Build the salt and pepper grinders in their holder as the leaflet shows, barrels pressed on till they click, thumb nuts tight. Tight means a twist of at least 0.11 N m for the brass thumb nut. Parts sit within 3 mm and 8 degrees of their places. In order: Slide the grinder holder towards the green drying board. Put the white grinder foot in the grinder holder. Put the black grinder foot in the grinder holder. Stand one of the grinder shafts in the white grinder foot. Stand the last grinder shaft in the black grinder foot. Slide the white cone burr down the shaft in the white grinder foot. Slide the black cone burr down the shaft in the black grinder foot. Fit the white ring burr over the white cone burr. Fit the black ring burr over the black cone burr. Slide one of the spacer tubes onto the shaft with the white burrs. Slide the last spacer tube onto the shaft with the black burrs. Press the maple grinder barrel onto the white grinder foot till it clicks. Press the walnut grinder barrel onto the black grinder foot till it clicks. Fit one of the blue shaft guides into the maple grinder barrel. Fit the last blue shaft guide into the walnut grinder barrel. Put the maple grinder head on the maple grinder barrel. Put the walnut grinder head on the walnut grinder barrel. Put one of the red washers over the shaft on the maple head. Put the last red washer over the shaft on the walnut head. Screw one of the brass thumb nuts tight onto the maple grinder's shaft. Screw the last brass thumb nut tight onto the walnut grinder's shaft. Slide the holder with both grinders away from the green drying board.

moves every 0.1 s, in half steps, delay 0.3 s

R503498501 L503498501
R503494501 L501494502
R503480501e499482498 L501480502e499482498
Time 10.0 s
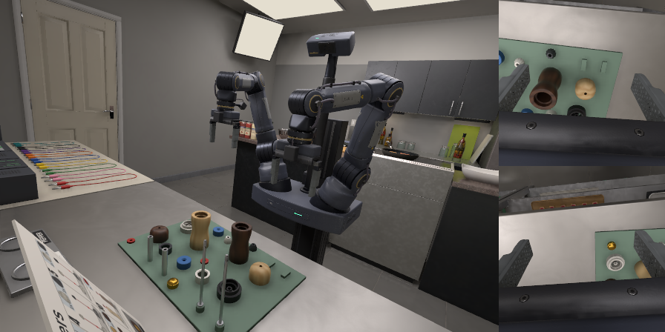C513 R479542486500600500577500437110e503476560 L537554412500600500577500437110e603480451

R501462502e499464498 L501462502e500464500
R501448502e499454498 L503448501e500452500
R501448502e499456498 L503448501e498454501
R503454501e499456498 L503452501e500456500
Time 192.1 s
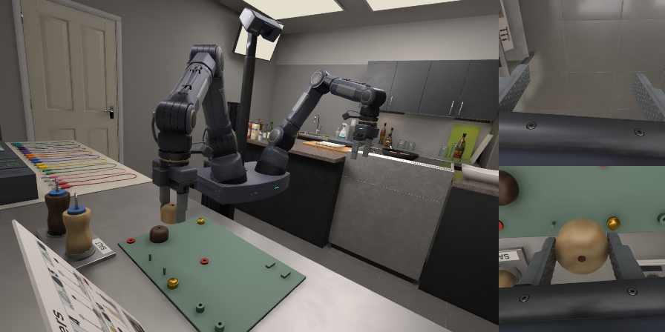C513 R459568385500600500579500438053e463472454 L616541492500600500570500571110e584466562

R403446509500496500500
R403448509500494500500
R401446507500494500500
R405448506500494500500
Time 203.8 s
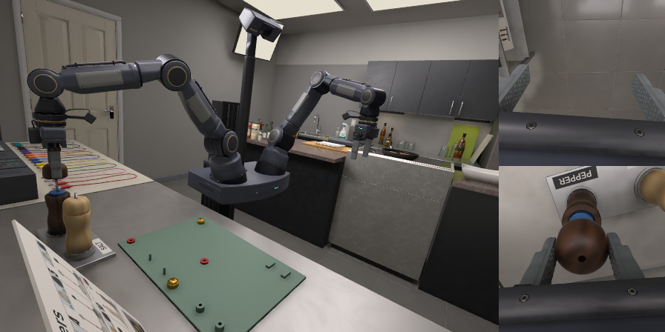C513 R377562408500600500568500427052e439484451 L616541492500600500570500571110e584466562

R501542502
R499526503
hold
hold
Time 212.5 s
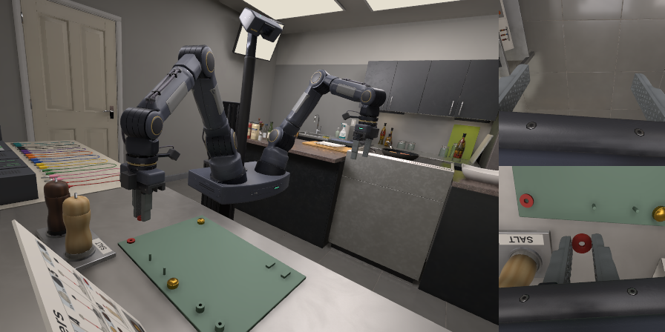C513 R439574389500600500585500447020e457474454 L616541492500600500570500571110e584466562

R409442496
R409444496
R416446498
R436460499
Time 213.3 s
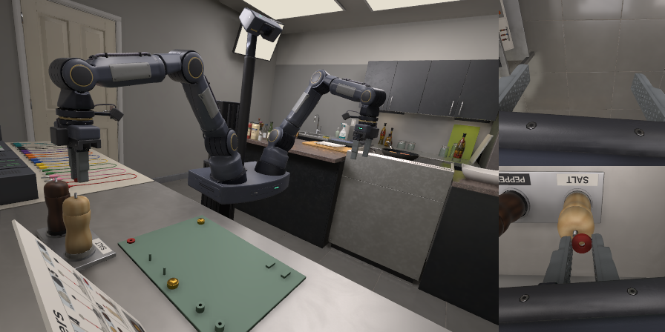C513 R405553387500600500585500447020e448479451 L616541492500600500570500571110e584466562

hold
R501514502
R501530504
R499540504
R499538504
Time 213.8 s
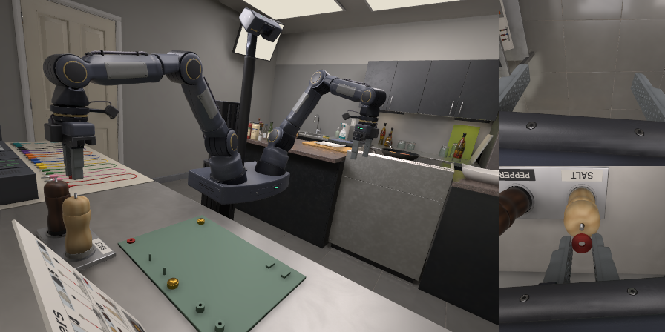C513 R405554387500600500585500447020e448479451 L616541492500600500570500571110e584466562

R499530503
R501520502
R501516502
R501514502
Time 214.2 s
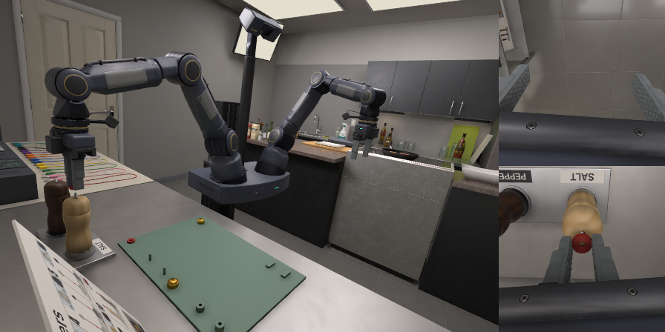C513 R405562387500600500585500447020e448481449 L616541492500600500570500571110e584466562

R499510504
hold
hold
R501496502
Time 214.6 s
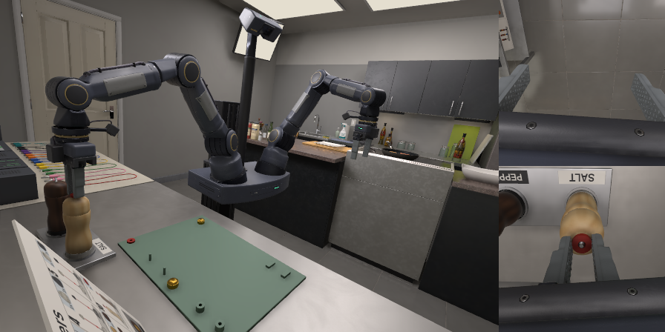C513 R405565387500600500585500447020e447482448 L616541492500600500570500571110e584466562

R501496502501500502515
R501498502
R501498502500500500500
hold
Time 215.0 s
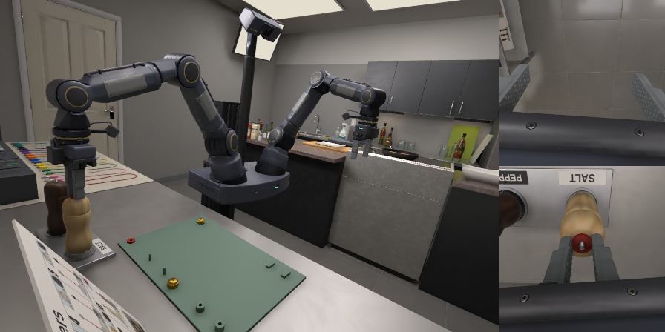C513 R405565387499600500585501447020e447482448 L616541492500600500570500571110e584466562

hold
R499498504
hold
hold
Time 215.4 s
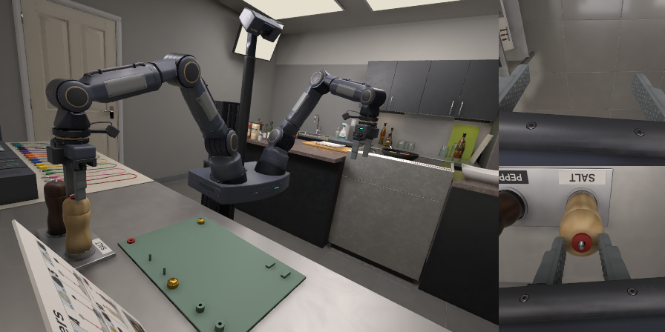C513 R405565387499600500585500447035e447482448 L616541492500600500570500571110e584466562

hold
R501478502
R501460502
R499448504
R499452504
R499466503
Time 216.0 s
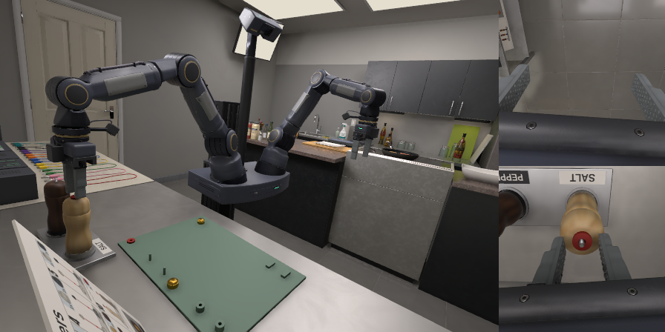C513 R405560387499600500585500447035e448481449 L616541492500600500570500571110e584466562

R501488502
hold
hold
B499501500
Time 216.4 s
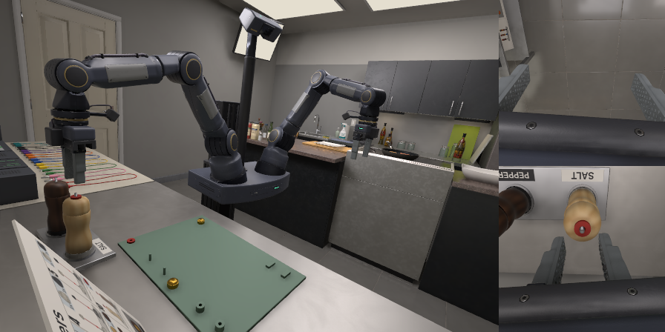C513 R405555387499600500585501447035e448479450 L616541492500600500570500571110e584466562

B495508498
B487521493
B479532489
B476536488
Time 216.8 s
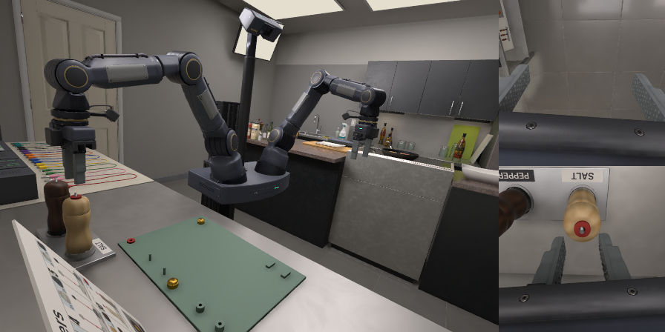C513 R405556389500600500585501447035e448479452 L616541493500600500570500571110e584466563

B479532490
B488519494
B493502496
B492484494
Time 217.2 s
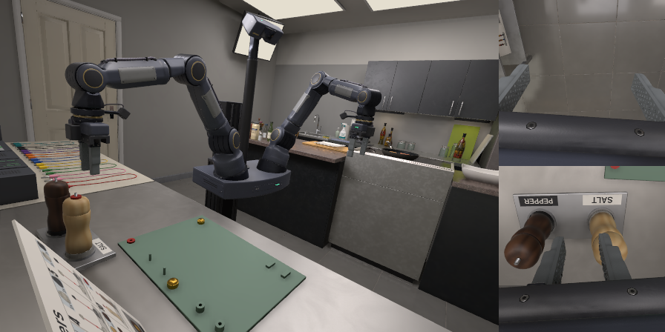C513 R403554408499600500583500444035e449479469 L618540507500600500572500569110e588466576

B486470490
B482465488
B483469489
B490482494
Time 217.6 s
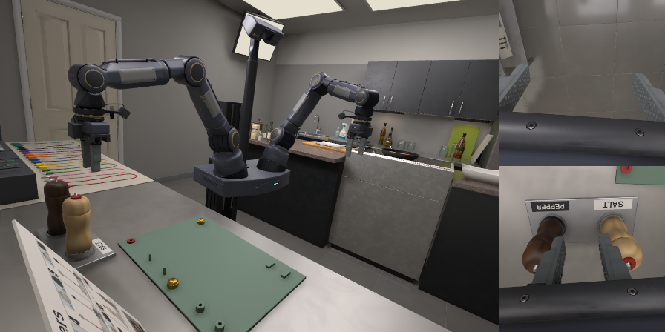C513 R396555408499600500582501443035e441480470 L612541503499600500574500568110e582466574

hold
hold
hold
hold
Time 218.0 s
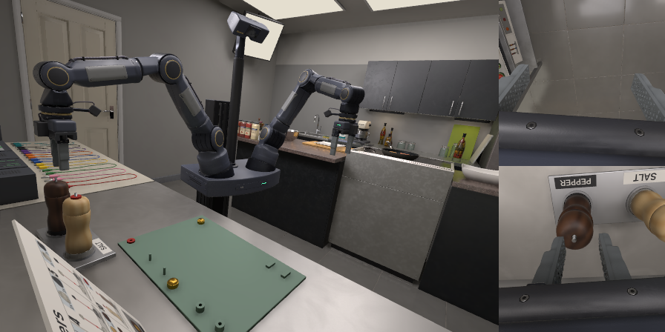C513 R382555409500600500581500441035e430479469 L600541499500600500575500566110e573466570

hold
hold
hold
R518502502500500500503
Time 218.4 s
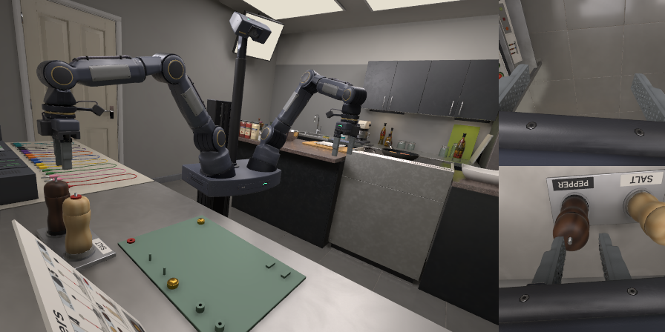C513 R382555408500600500581500441035e430480469 L600540498500600500575500566110e573466570

R537510502
R566518500500498500500
R587524499
R599530499
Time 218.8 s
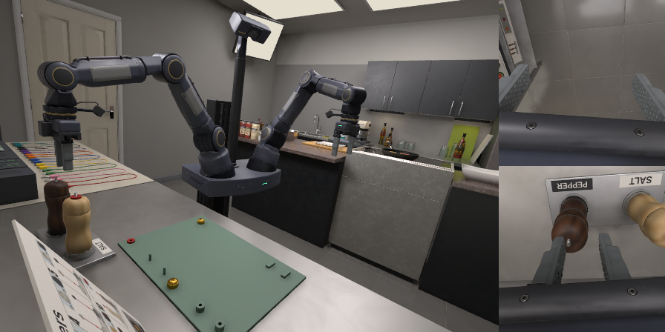C513 R386556408500600500581500441035e431478469 L600541498500600500575500566110e573466570

R599536499499498498500
R595548498 L499498503
R591562500499498498500
R578576500500498500500
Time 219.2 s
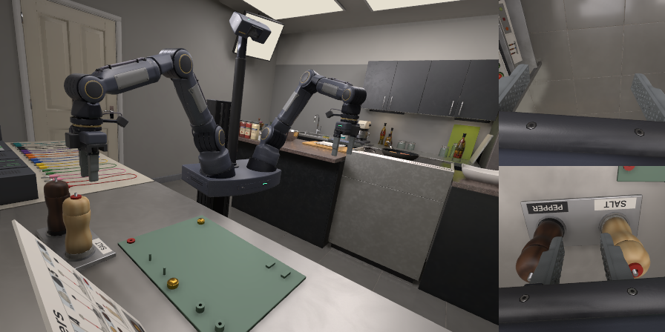C513 R405563408500600500582500442038e437474473 L601541498500600500575500566110e573466570

R564584501
R553592500
R540588501
R530570500
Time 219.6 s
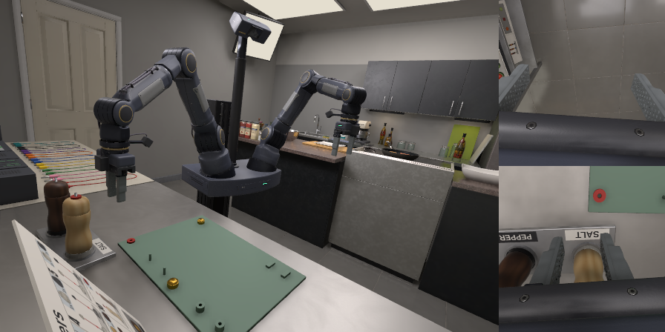C513 R423581407500600500582500443038e440475469 L600540498500600500575500566110e573466570

R520548502
R510522503
hold
hold
